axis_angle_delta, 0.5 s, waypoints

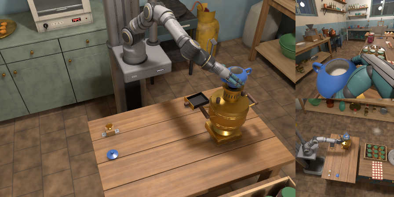R 636 258 1153, -5 74 -67, 100 8 1, 81, tips 13 -11 103, 18 90 104, 3 86 106. Base. Camera 1352 -336 1867, -70 22 -68, 33 94 -4

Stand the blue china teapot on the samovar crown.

position: 0.0 0.0 -1.5; gripper: 7.2; thumb: -0.2 1.9 0.2; index: -0.1 -3.3 0.4; middle: 0.0 -1.8 0.0
base: 0.0 0.0 0.0
